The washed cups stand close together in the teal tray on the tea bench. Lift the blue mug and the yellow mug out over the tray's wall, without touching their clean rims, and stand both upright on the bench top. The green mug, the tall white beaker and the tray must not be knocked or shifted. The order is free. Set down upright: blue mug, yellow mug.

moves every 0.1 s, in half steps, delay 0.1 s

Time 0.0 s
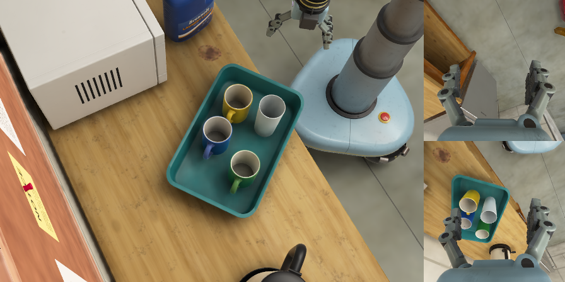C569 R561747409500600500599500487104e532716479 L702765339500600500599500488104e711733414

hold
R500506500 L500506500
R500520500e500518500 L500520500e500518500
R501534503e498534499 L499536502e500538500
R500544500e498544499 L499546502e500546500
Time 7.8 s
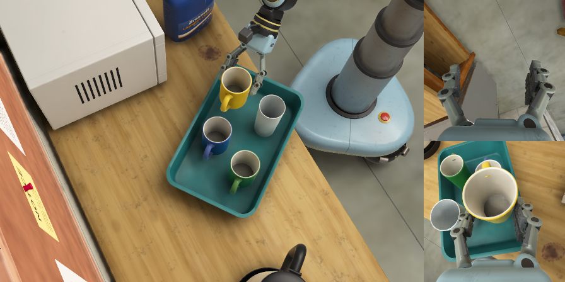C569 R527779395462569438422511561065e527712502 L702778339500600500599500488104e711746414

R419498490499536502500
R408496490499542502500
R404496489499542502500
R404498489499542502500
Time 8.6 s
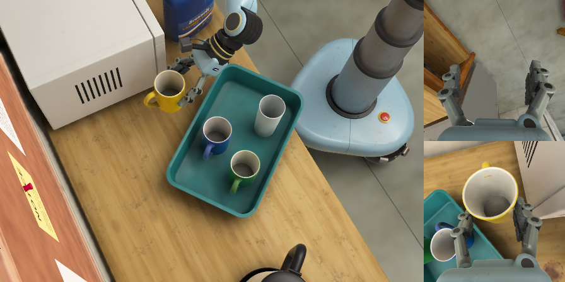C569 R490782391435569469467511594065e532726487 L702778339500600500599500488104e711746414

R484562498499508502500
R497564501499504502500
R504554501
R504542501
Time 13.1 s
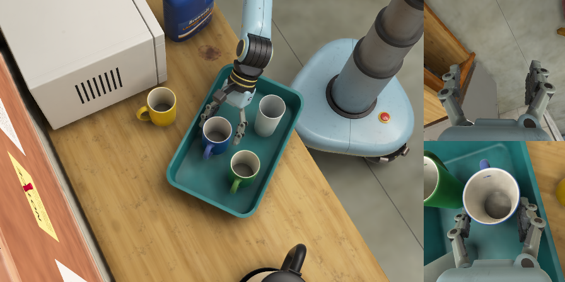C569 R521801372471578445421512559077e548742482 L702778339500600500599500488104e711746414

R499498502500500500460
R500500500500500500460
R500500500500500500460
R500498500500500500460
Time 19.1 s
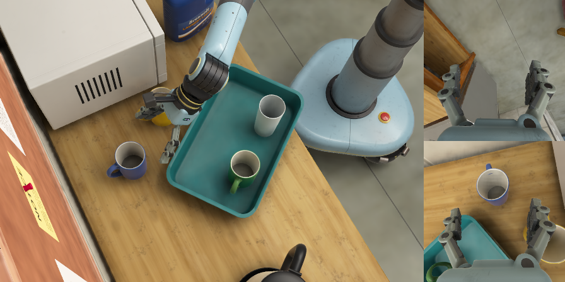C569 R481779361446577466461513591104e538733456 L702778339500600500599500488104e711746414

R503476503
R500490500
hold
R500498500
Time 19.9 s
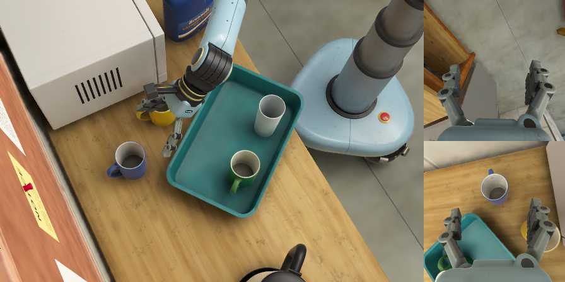C569 R481775362446577466461513591104e537732457 L702778339500600500599500488104e711746414

hold
hold
hold
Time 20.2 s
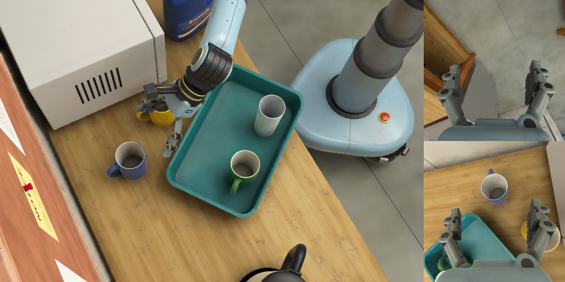C569 R481775362446577466461513591104e537732457 L702778339500600500599500488104e711746414

hold
hold
hold
hold
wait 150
done
